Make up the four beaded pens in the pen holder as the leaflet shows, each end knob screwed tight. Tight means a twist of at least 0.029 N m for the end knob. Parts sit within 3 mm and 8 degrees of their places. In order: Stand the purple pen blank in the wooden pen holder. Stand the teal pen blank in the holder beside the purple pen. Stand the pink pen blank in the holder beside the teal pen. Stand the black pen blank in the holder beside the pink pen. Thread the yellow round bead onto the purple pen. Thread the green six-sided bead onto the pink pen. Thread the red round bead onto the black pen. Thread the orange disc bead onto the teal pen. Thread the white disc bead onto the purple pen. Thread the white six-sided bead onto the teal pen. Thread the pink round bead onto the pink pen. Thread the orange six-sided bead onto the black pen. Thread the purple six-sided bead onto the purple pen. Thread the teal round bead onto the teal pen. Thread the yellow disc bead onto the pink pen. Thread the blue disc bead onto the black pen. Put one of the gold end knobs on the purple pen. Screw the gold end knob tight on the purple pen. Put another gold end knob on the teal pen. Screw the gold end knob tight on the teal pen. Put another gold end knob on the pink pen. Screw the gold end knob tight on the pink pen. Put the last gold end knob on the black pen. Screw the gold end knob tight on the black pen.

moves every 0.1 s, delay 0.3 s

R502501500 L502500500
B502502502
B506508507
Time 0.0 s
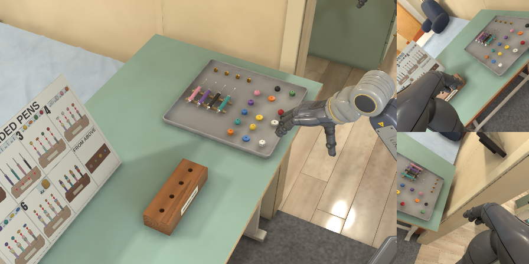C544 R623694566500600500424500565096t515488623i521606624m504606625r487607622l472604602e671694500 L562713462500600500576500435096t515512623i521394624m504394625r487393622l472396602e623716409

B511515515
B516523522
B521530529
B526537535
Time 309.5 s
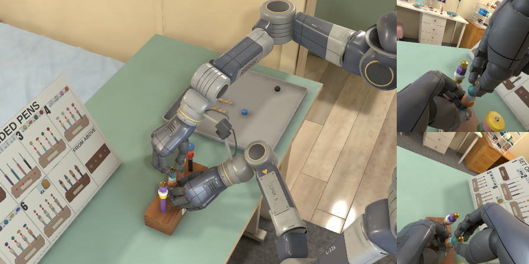C544 R484739464501600501410501456006t514536624i524556626m506557624r490540562l479539556e550687541 L483757464431557544554500584005t515462624i522444625m504440624r488446622l473445609e554747392

R501501498500555500500e476498452
R501500499501556500500
R501500500501556500500t501502499i500498499e482503447
R502501499500556499500t500501500i500499500m500500499e486498448
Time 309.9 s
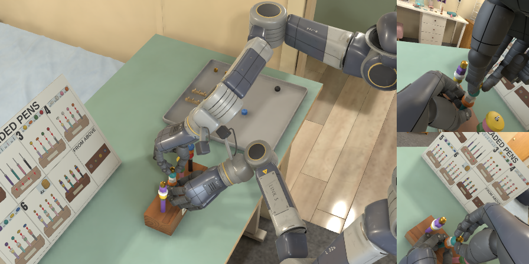C544 R484739464501600500403501526006t514536624i524556626m506557625r490541561l478540555e542684529 L483757464431557544554500584005t515462624i522444625m504440624r488446622l473445609e554747392

R502500499500535499500t500499500i500502500m500502500e493484465
R502500499501491500500t500498500i500504500m500503500e502478505
R502500501500457500500t500496500i500505500m500505501
R502501502500446499500i500504500m500503500
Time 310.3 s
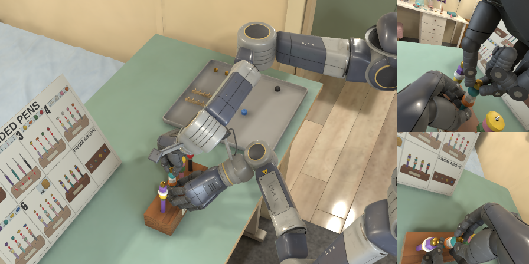C544 R484739463500600499455501589006t514535624i524556625m506556625r490541561l478540555e534684508 L483757464431557544554500584005t515462624i522444625m504440624r488446622l473445609e554747392

R502501501500444500500
R502501500499443500500i500502500m500501500r500500502l500500501e523500552
R502501499499445500500t501500500l500499502
R501500499499450500500l501498503e523505538
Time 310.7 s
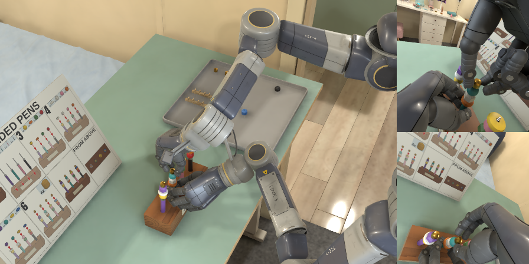C544 R484739463501600500423501563014t514531625i524561626m506561625r490541561l478540555e537678517 L483757463431557544554500584005t515462624i522444625m504441624r488446622l473445609e554747392

R501500499499454501500r500500502l501499503
R501499499499457501500r500500502
R501500499499459501500r500500502
R500500500499461501500r500500502l500500501e505517506
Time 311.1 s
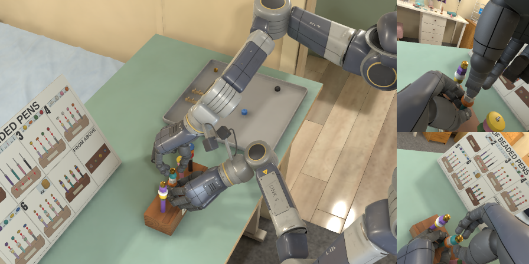C544 R484739464502600501400502497016t514531624i524563626m506562625r490541563l478540557e546679536 L483757463431557544554500584005t515462624i522444625m504440624r488446622l473445609e554747392

R500500500499461500500
R500500499500461500500
R501500499500458501500t500506500i500494500m500496500e489529482 Lt500485494m501508497r500501500
R501500499500453500500e483527471
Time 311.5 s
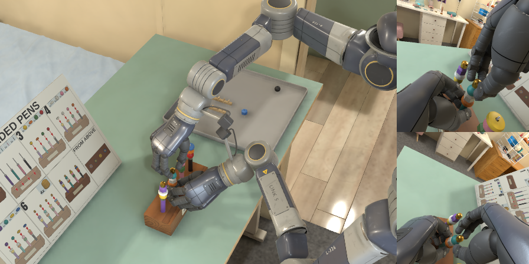C544 R484739464500600501426501433016t515531624i524563626m506562625r490541565l479539559e551685542 L483756464431557544554500584005t515462624i522444625m504440624r488446622l473445609e554747392

R501502499500459500500i500494500m500496500
R501501499500494500500t500505500i500493500m500496501
R501501500501531500500t500501499i500498499m500501500
R502501501500544501500t501505498i499497498m500499499r500500499l500500499e517492526
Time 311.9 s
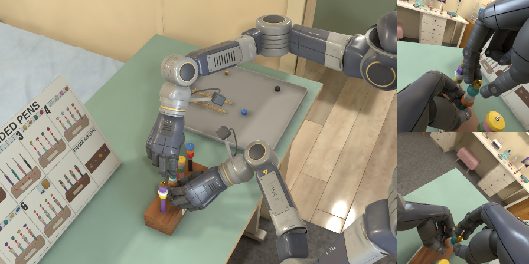C544 R484739464500600501480501402009t515535625i524559626m506559625r490541566l478539560e547697535 L484757464431557544554500584005t515462624i522444625m504440624r488446622l473445609e554747392

R502500501500543501500r500500497l501500497
R501500499500542500500t501506499i499497499m500498499e506477512
R500500498500540500500t501505499r500500497e500473504
R501500498500539500500t501504499r500501498l500501498
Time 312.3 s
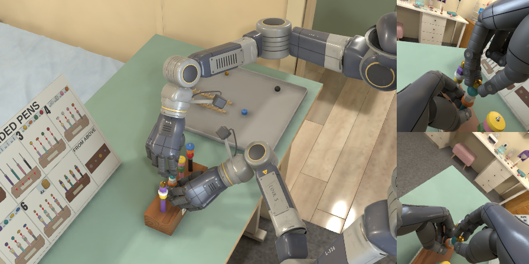C544 R484739464500600501458501409006t514536624i524556626m506558625r490541566l478539560e550697539 L483757464431557544554500584005t515462624i522444625m504441624r488447622l473445609e554747392

R502500499500540500500r500501498e490480490
R501500499500543500500
R500500499500546501500
R500500498500550501500e477493464
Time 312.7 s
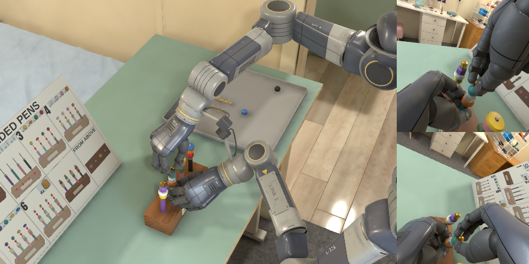C544 R484739464501600501418501443005t514537624i524557626m506558625r490541563l479539557e551687542 L483757464431557544554500584005t515462624i522444625m504441624r488447622l473445609e554747392

R500500498500554500500
R501500499500556500500e477500451
R501501499500556500500 Lt501485495i499509497
R501501500501556499500t501502500i500499500m500499500e484504447
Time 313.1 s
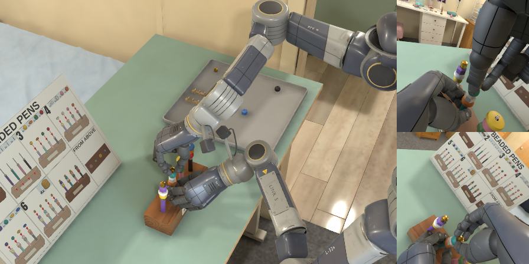C544 R484739464501600500401501516005t514537624i524556625m506558625r490541561l479540555e543683531 L483757464431557544554500584005t515462624i522444625m504440624r488447622l473445609e554747392

R502501500501553498500t500499500i500501500m500501500e489493449 Le499500501
R502500499501535499500t500498500i500503500m500503500e495487466
Rt500497500i500504500m500504500 Lt501483494i499508497m500507497
R502500501500502500500t500497500i500504500m500504500
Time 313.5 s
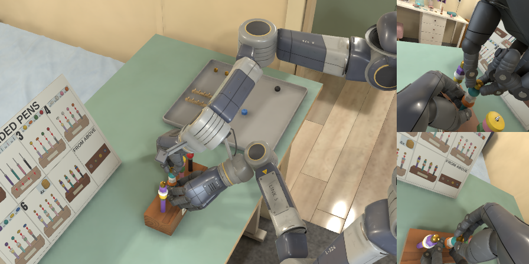C544 R484739463500600499446501584005t514536624i524556625m506557625r490541561l479540555e534684510 L483757464431557544554500584005t515462624i522444625m504441624r488447622l473445609e554747392

Ri500503500m500502500
R501501500t500498499
R501501499500500501500t500499500
R501501499500497501500i500501500r500500501e501492502
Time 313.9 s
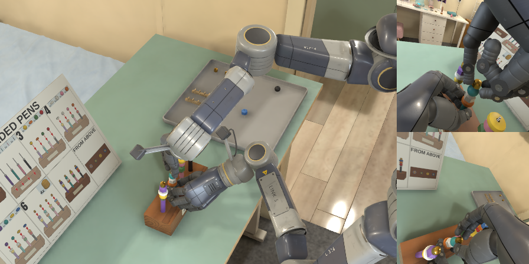C544 R484739463501600500474500597013t514533625i524560625m506561625r490541561l479540555e533681502 L483757463431557544554500584004t515462624i522444625m504441624r488447622l473445609e554747392

R501501500500479501500t501500500r500500502l500500502e503484516
R501500501500457501500
R502501502500447500500r500500502
R502500501499445500500r500500502l500500502
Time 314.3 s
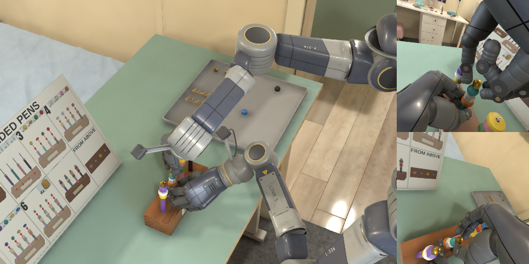C544 R484739463500600500473500596016t514531624i524561625m506562625r490541561l479540555e533680502 L483757463431557544554500584004t515462624i522444625m504441624r488447622l473445609e554747392

R501500500499444500500e521496551
R501500500500445500500r500500502
R501500500500449500500r500499501l501499501e523505541
R501500500499454500500r500499501
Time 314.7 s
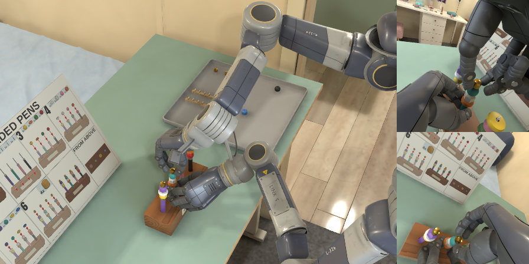C544 R484739463500600500416501554015t515531624i524562625m506562625r490541564l478540558e538676520 L483757463431557544554500584004t515462624i522444625m504441624r488447622l473445609e554747392

R501500499499458500500e517509525
R500500500499461501500
R499500500499462501500
R499500500499463500500
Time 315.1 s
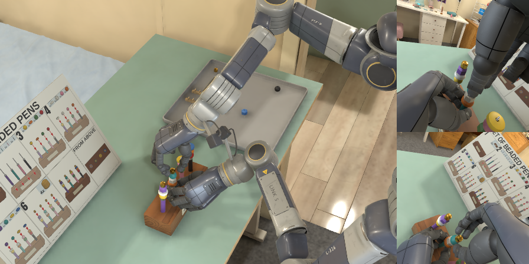C544 R484739464501600501402501480015t515531624i524562625m506562625r490540566l479539559e548677538 L483757463431557544554500584004t515462624i522444625m504441624r488447622l473445609e554747392

R500501499499463500500
R501501499500462500500
R500500499500458500500t500504500i500495500m500496500e487532478
R500500499500452500500
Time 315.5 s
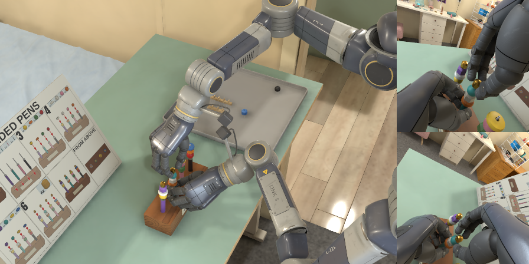C544 R484739464500600500424501435015t515531624i524562625m506562625r490540566l479539559e551685543 L483757464431557544554500584004t515462624i522444625m504441624r488447622l473445609e554747392

R502502499500464500500t500504500i500495500m500496500
R502501499500503501500t500504500i499494500m500496500
R502501500501536500500t500504500i499494500m500501500
R502501502501545500500t500501500i499498500m501500500
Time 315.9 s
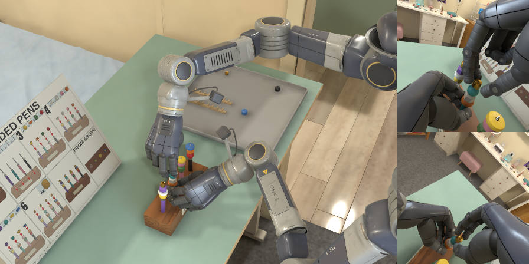C544 R484739464501600500484500401010t515534624i524559626m506559625r490540566l479539559e546697534 L483757464431557544554500584004t515462624i522444625m504441624r488447622l473445609e554747392

R501501501500543501500t501504499i499498499m500498499r500500499l500500499
R500500499500541501500m500498499r500500497l500500498e506477512
R501500498500540500500l500500497e500469505
R501501498500539500500r500500497
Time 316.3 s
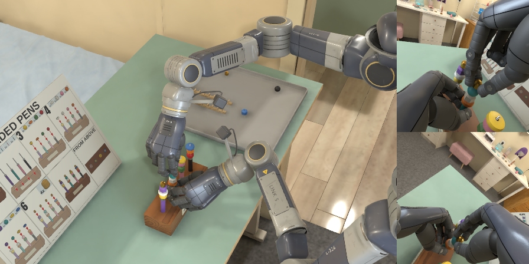C544 R484739464501600500462501408006t514536625i524555626m506558625r490540566l479539559e550696539 L484757464431557544554500584005t515462624i522444625m504441624r488447622l473445609e554747392

R502501498500540500500i500498499r500501498l500501498
R501500499500543500500r500501498
R500500499500545500500e481491474
R500501499500549500500
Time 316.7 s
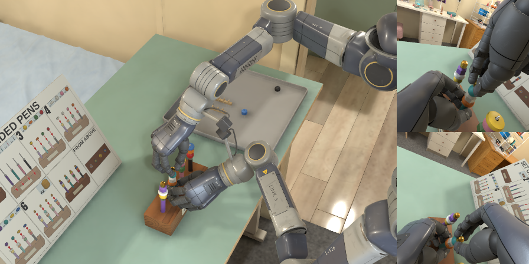C544 R484739464501600500412501452006t514536624i523556626m506558625r490540563l479539557e551686542 L483757464431557544554500584005t515462624i522444625m504441624r488447622l473445609e554747392

R501501499500554500500e475497455
R501500498501556500500
R501500499501556500500t501503499i500499500m500499500e480503448
R502501499500555500500t500501500e484502448
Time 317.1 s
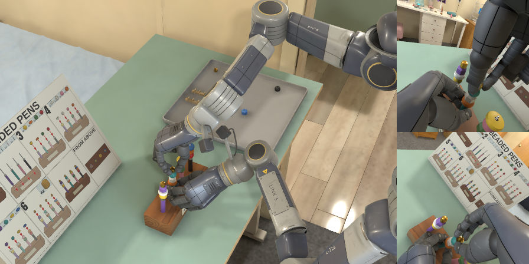C544 R484739464501600499402501518006t514536624i524555626m506558625r490541561l478540556e543683531 L483757464431557544554500584005t515462624i522444625m504441624r488447622l473445609e554747392

R502501499500548500500t500499500i500501500m500501500e490489454 Le499501499
R501500499501509500500t500498500i500502500m500503500e498479487
R501500500500467500500t500497500i500504500m500504500
R502501503500448499500t500497500i500505500m500504500
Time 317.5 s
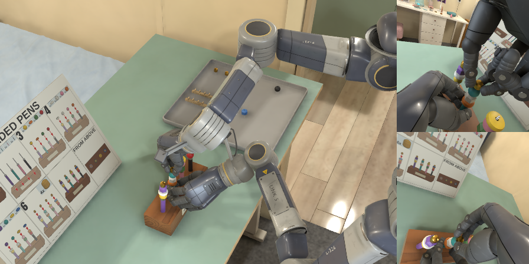C544 R484739463499600499447501585006t515536625i524555626m506558625r490541561l478540556e534684510 L483757464431557544554500584005t515462624i522444625m504441624r488447622l473445609e554747392

R502501503500444500500t500497500m500501500
R502500500500443500500i500502500e521496550
R502500499499444500500t500499500i500502500r500500501l500500501
R501500499499449500500r500500502l500500502e523504540
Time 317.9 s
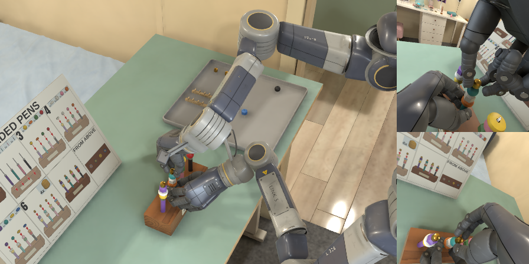C544 R484739463500600500428500570013t514532625i524559626m506561625r490541561l478540556e536678515 L483757463431557544554500584004t515462624i522444625m504441624r488447622l473445609e554747392

R501500499499454501500t500501500m500501500r500499503l501499503
R502500499499457501500r500499503
R501500499499459501500r500500502l500500501e513512517 Le499501500
R500500499499461501500r500500502l500500501
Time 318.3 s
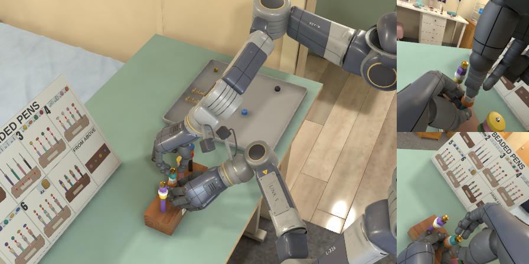C544 R484739464501600500400501497016t514530625i524562626m506561625r490541562l478540556e546678535 L483757463431557544554500584004t515462624i522444625m504441624r488447622l473445609e554747392

R500499499499462500500 Lt500484494i499509496
R500500500499462500500
R500500499499462501500
R500500499500459501500t501507500i500494500m500496501e488530479
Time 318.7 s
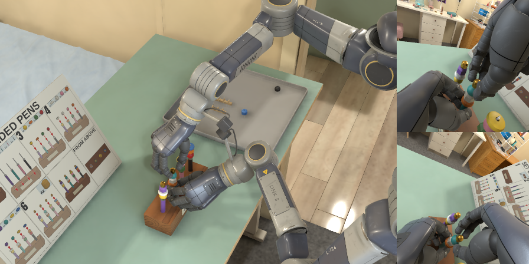C544 R484739464501600501416501445016t514531625i524562626m506562625r490540565l479539559e551683542 L483757463431557544554500584004t515462624i522444625m504441624r488447622l473445609e554747392

R501501499500454500500e480526466
R502502499500466500500i499494500m500495500
R501501499500503500500i499498499m500494499
R502501500501535500500i499497499m500499499
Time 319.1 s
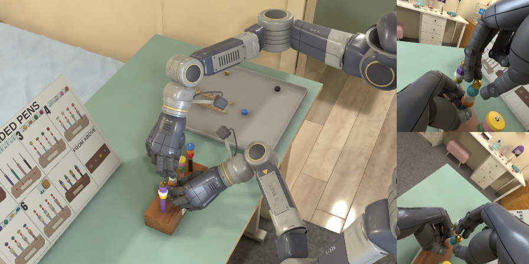C544 R484739464500600500467500406014t515532625i524561626m506562625r490540566l479539559e549695538 L483757464431557544554500584004t515462624i522444625m504441624r488447622l473445609e554747392

R503500501501545500500t500507498i499496499m500498499r500500499l500500499e517492526
R502500501500543501500r500500497l500500498
R500500499500541501500e506479512
R500500498500540500500r500500497l501500497e500473505
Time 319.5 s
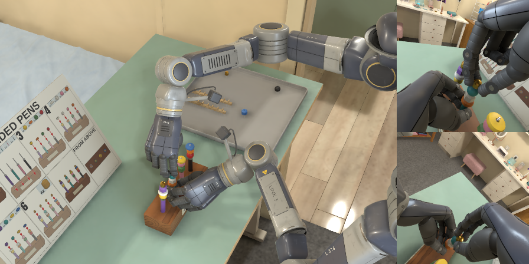C544 R484739463501600500470501405006t515536625i524557626m506557626r490540566l479539559e548699536 L483757463431557544554500584004t515462624i521444625m503441624r488447622l473445609e554747392

R501500498500539500500t502505498l501501498
R502500498500540500500r500501498
R501500499500544500500
R500500499500547500500e480490473
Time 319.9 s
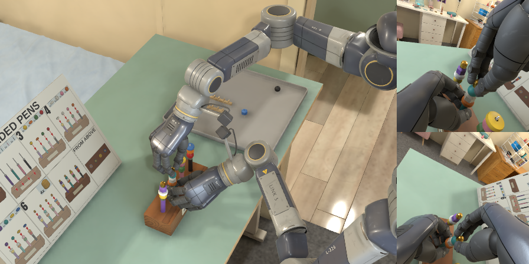C544 R484739464501600500420501440005t514537625i524557626m506558626r490540563l479539557e551690542 L483757464431557544554500584004t515462624i522444625m503441624r488447622l473445609e554747392

R500500499500551500500
R500500499500555500500e475497454
R500500499501556500500
R501500499501556500500t501504499i500498499e481503448
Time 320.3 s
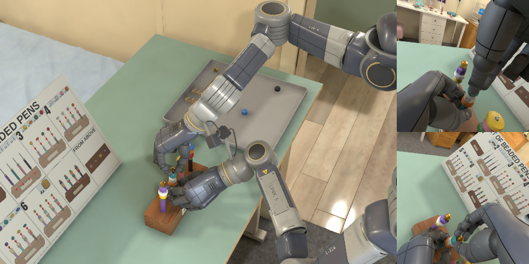C544 R484739464501600500400501491005t515537625i524557626m506557625r490541561l479540556e545686535 L483757464431557544554500584004t515462624i521444625m503441624r488447622l473445609e554747392

R502501499501556499500t500501500i500499500m500499500e485500447
R502501499501545499500t500499500i500501500m500501500e490487457 Le499501500
R502500499500505500500t500498500i500503500m500503500e499478493
R501500501500465500500t500497500i500504500m500505500e507481530
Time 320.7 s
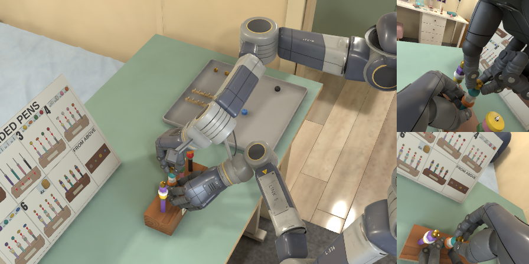C544 R484739463500600499425500566005t515537625i524556626m506557625r490541561l479540556e536686515 L483757464431557544554500584004t515462624i522444625m503441624r488447622l473445609e554747392

R502501503500447500500t500497499i500506500m500505500
R502500502500444500500t500497499m500503500r500500502l500500502
R502501500500443500500l500499502
R502501499499444500500t500499500l500499503
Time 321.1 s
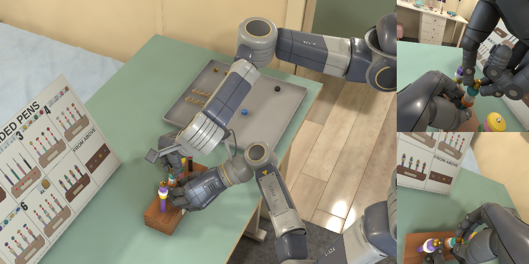C544 R484739463500600500442500582011t515533625i524559626m506560625r490541561l479540556e535680511 L483757463431557544554500584004t515462624i522444625m504441624r488447622l473445609e554747392

R502500499499448500500i500499499r499500502e525505542
R501500499499452500500t500501500l500500502
R501500499499455501500r500500502
R501499499499459501500e512511516
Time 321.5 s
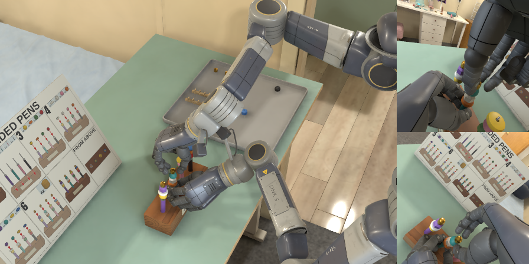C544 R484739464501600500401501513017t515530624i524563626m506562625r491541563l479539558e543680532 L483757463431557544554500584004t515462624i522444625m504441624r488447622l473445609e554747392

R500499499499461501500r500499501
R500499499499461501500
R501501500499460500500
R501500499499459500500
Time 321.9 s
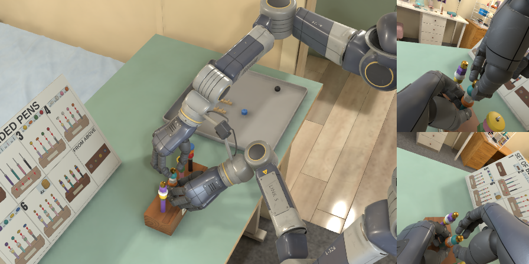C544 R484739464501600501414502449016t515531624i524562625m506563625r490541565l479539559e551684542 L483757464431557544554500584004t515462624i521444625m503441624r488447622l473445609e554747392

R500500499500455501500e484522474
R501501499500451501500
R502501499500465500500
R501500499500486500500
